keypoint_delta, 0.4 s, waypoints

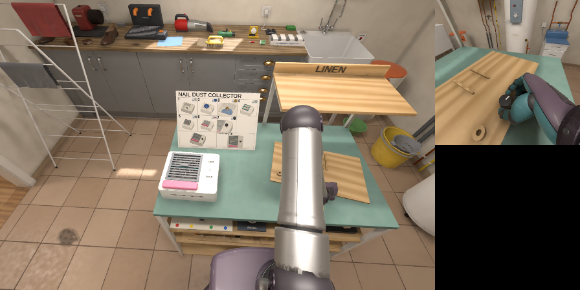R 473 821 456, 2 79 61, 100 1 -3, 21, tips 15 22 124, 15 72 125, 7 43 74, -10 40 66, -21 39 59. Base. Camera 848, 0 76 64, 100 0 0

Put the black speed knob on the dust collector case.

R500502500519501500481500501t500506499i500491499m500500500r500500499l500500500 B500500500
